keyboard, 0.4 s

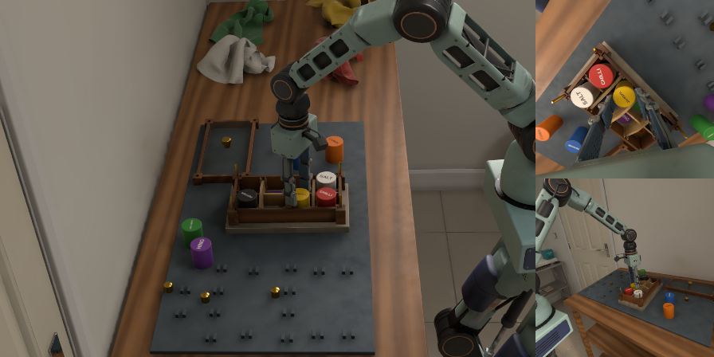R -10 1166 1490, 0 100 0, -56 0 -83, 46. Base. Camera 1261, -4 60 80, 100 7 0

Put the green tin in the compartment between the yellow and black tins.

> f1 z13
